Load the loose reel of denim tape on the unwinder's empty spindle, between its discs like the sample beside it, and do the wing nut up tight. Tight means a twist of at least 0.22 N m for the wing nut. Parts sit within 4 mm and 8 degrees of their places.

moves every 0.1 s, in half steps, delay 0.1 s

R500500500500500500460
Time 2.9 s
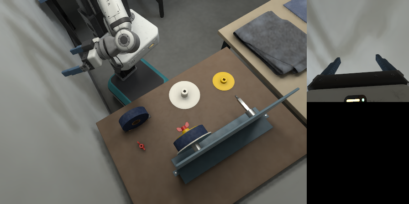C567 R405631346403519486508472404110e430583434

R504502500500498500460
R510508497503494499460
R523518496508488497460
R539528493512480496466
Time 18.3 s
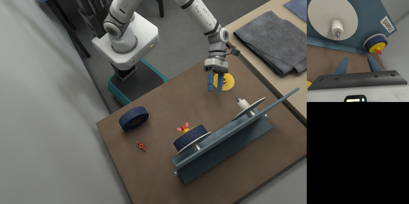C567 R536689335483540410424436486058e482603417

R427490489504536478500
R429492490504534478500
R430492488504534478500
R430492486504534478500
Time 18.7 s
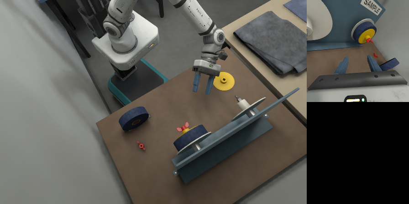C567 R521688333469546417414449504058e477600416

R432490487502534477500
R432492487504534478500
R433492485504534478500
R433492485503536480500
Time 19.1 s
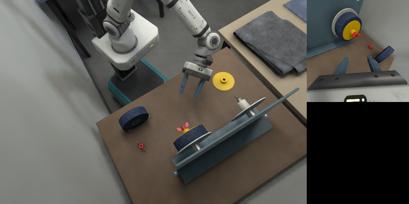C567 R508686330458554427410463524058e470597414

R435492486502534479500
R436494488502534477500
R436494488504534478500
R437494487504534478500
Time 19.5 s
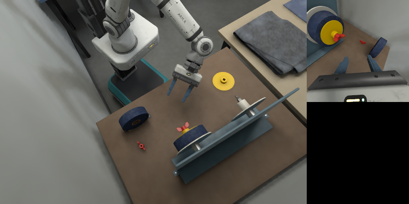C567 R496685328451561438413475543058e464594412

R437496487504534478500
R436496488502534479500
R436496488502534479500
R436498488502534479500
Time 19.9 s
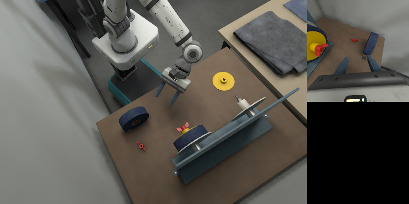C567 R483684325448570451423486562058e457592411

R437500487502534477500
R436504488502534477500
R436512488503532480500
R438520489503530482500
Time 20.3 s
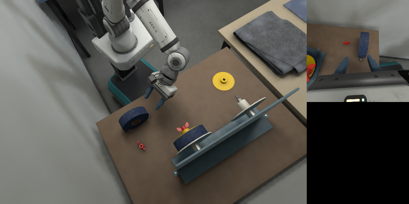C567 R468685323450580467441497581058e451591409

R450526490501522487500
R466526494500512494500
R482518495
R494508500500502500500
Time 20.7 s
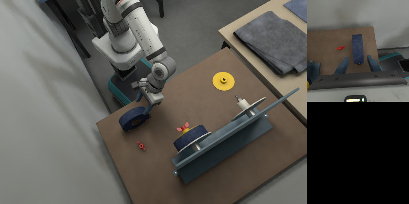C567 R461689321452583472450500587058e448591406

hold
hold
R498502499
R495506496
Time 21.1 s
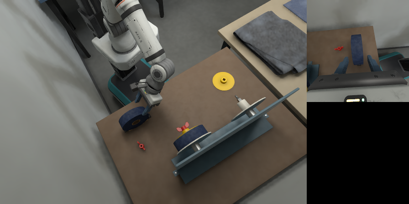C567 R461690321452583472450500587058e448592406

R491514495
R488522491
R485528490
R485526490
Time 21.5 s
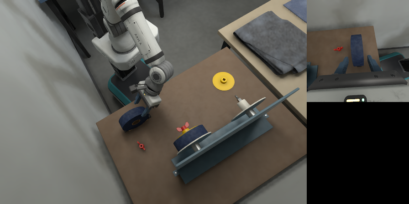C567 R459693320452583472450500587058e449593404

R488520491
R493510495
hold
R500500500
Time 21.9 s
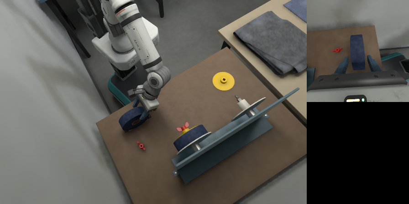C567 R457697318452583473450500587058e449593402

hold
R500500500498498499460
R500500500498498499460
R499500502500500500460
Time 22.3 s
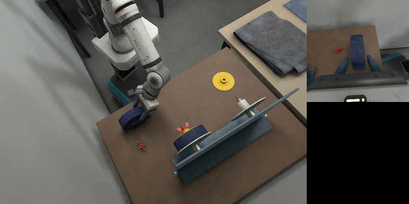C567 R457697318452583471450501586044e449593402

R500500500502500501460
R500500500500500500460
hold
R500498500
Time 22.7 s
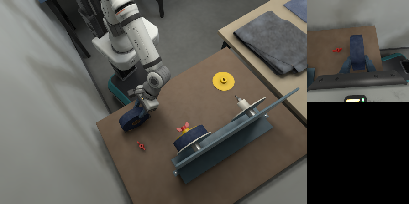C567 R457697319452583472450501586039e449593402

R500488500
R500470500
R500442500500500500500
R506418502501500498500
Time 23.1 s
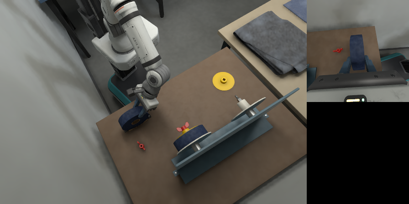C567 R457692318452583472450500586039e447592405

R529408509505500491500
R556412515510500480500
R580438520514500473500
R594464523518500468500
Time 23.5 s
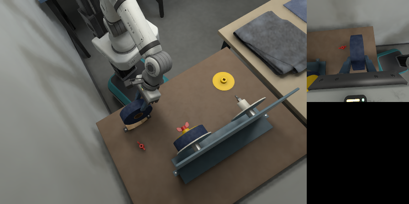C567 R469674322465592479450501587039e445589411

R601488526519500467500
R606498525520500465500
R606504525520500465500
R606508525520500465500
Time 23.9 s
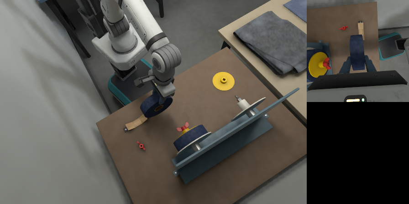C567 R487674326486599491450501587039e448591408

R606510525519500467500
R608510526519500467500
R609510524522500465500
R609512522522500465500
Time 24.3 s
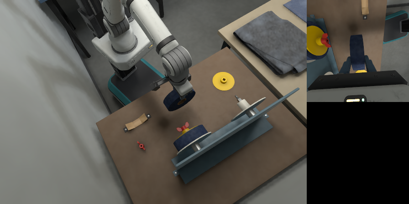C567 R509676331510599505450500587039e453594403

R610510520520500465500
R610510520520500465500
R611508517521500463500
R609508512522500465500
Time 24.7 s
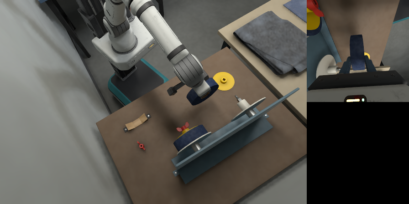C567 R531678335534592519450500587039e459599397

R604504501518500468500
R595500491515502472500
R568496483510502480500
R537496482
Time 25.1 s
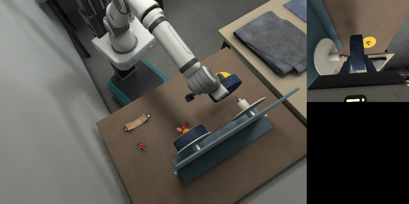C567 R550678333550582528451501587039e466606390

R513498488501500496500
hold
hold
hold
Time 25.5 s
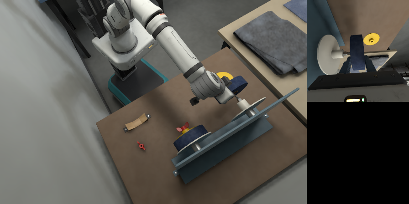C567 R551678332551581528451501587039e467608388

R507498492
R513498482500502500500
R520498469
R522498465
R518498468
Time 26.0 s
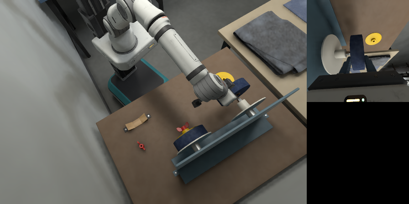C567 R554678327551582528451501587039e470613384

R513498477
R508496484
R508496486
R508498486
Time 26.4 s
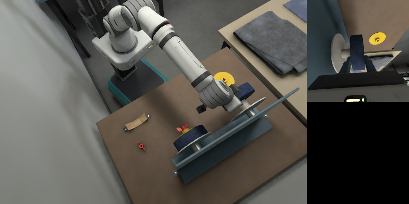C567 R557678322551582528451501587039e473617381

R508498484
R509498482
R512498481
R510498485
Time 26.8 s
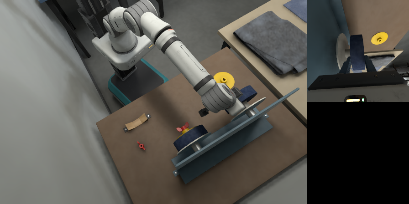C567 R559678319551582528451501587039e475622378

R507496488
hold
hold
hold
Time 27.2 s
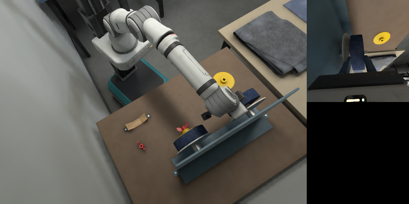C567 R560678317551582528451501587039e475624376

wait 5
R500496500
hold
hold
hold
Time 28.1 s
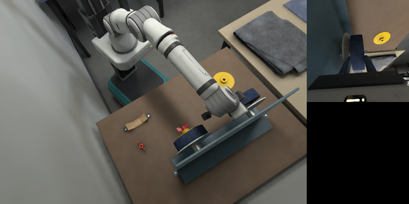C567 R560678317551582528451501587039e476624376

R499498502500500500510
R499498502500500500508
hold
hold
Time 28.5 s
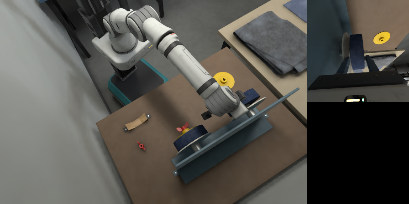C567 R560678317551582528451501587047e476624376

R496496499
R491486496
R480474497
R469464503
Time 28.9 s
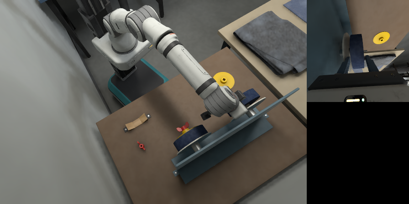C567 R558675316551581528451501587047e474623376

R458462520501502498500
R447466544501504498500
R452482565501508498500
R468506578500512500500
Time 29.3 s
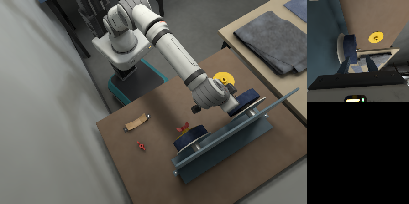C567 R549669326553581526455501589047e466609385

R488536583503518499500
R502556584503522499500
R512568582501524498500
R521576581501526498500
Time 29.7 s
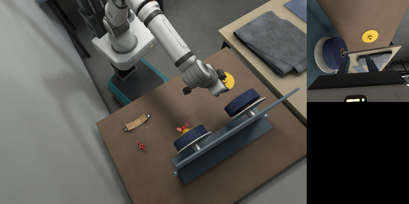C567 R549679341557580519468501595047e461599399

R527582576503526497500
R526582572503526497500
R528584568501524498500
R530584567500524500500
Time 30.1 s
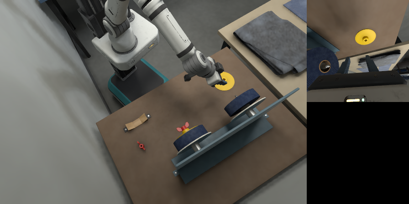C567 R554696356561579509485500599047e464597405

R529584558500522500500
R527582547500518500500
R520570531499512502500
R515550516499506502500
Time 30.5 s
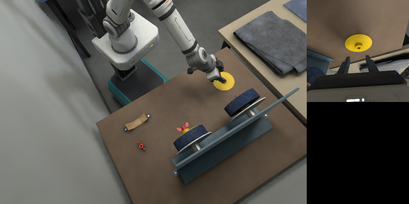C567 R560713366561579501498500600047e472600407

R509526504
R503510499
hold
hold
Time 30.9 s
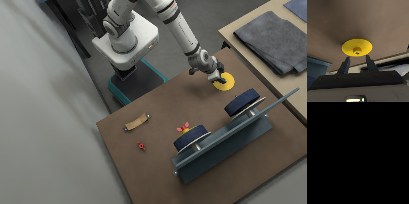C567 R561716366561579500499500600047e474602406

hold
R504506500
R508516501
R513526501500502500500
R513532499
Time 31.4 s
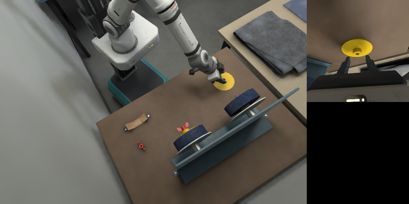C567 R562718366561579500499500600047e476603405

R511530498
R510522497
R504510500
hold
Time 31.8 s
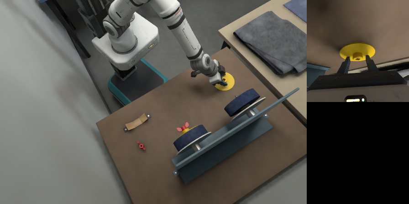C567 R564724366561579500500500600047e479606403

hold
R500500500
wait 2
R500500500500500500460
R500500500500500500460
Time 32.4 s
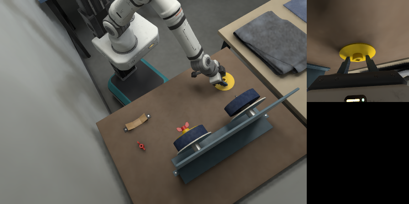C567 R564724366561579500500500600046e479606403

R500500500500500500460
R498498499500500500460
R498498499500500500467
hold
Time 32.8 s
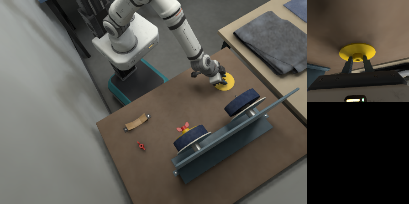C567 R564724366561579500500500600030e479606403

R500492500
R500480500498500499500
R496464499493498502500
R494448493483492504500
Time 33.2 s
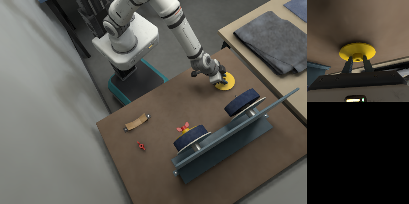C567 R564719365560580498499503600030e477604405

R492444488474488507500
R491450484467486509500
R493462485464484510500
R494470483463484507500
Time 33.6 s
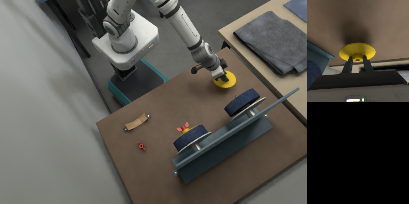C567 R562709362556581486487526596030e472599410

R494472483463484507500
R492474482463484507500
R494476481462482505500
R494480481462482505500
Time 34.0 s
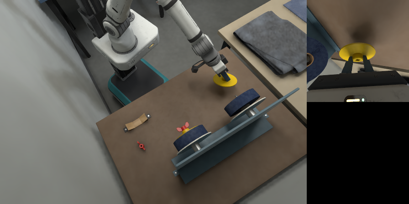C567 R561705359555579473476546585030e470597414

R493480480464482505500
R492478482464482504500
R491480479464482504500
R493482480463482501500
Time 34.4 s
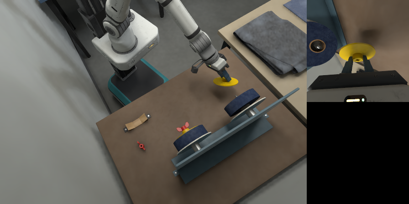C567 R560700354558571459463567564030e468595416

R493482480464480499500
R493484480464478499500
R493482480466478500500
R493484480466478500500
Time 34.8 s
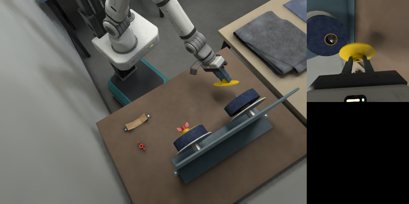C567 R559697351564561453456579543030e466594416

R493482480466478500500
R493484480466478500500
R493484478466478500500
R493486478467478498500
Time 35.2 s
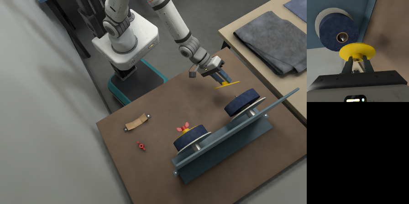C567 R557694347571549450451586515030e465594414

R497484475467476498500
R499484474467476498500
R503484469469476497500
R510486463471478498500
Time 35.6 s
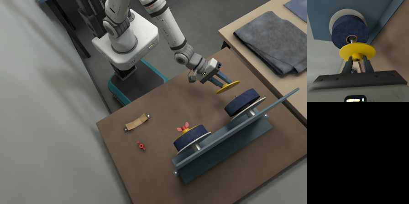C567 R557691342580537453452587487030e465596409

R517490461477482498500
R519494467487490499500
R515496478496496499500
R507496488
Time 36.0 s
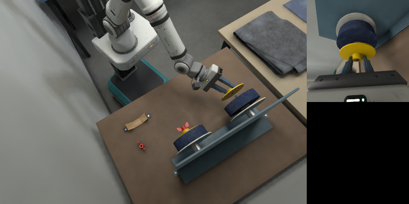C567 R560689335584532457455585474030e467599403

hold
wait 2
R500500500
R503502497
R507504494
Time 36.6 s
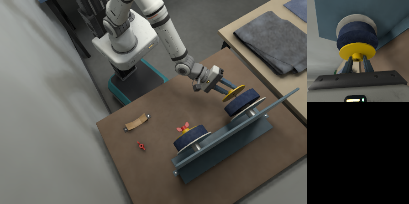C567 R561690334585532457455585474030e467600403

R507502492
R505500491
R504498489
R504500489
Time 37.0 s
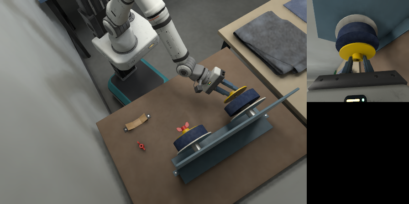C567 R562690332585531457455585474030e468601401

R506500489
R505500491
R505498491
R505498491
